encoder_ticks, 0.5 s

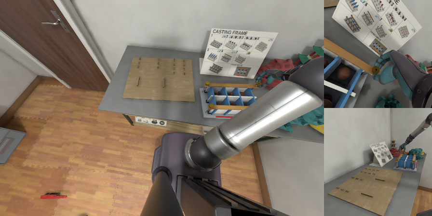R joints 47 42 -3 73 44 51 -80, 533 -391 126, 0 0 -100, 99 11 0, 21, tips 15 29 124, 24 65 125, 6 64 125, -10 43 56, -22 42 51. Torso joints 607. Base. Camera 4 161 672, 44 6 -90, 14 -99 0
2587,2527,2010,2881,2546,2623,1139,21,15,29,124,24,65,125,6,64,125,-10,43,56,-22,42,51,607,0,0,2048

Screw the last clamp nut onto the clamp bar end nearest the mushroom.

2588,2528,2012,2884,2548,2619,1135,5,17,37,122,23,60,124,6,61,124,-10,42,56,-21,41,51,607,0,0,2048
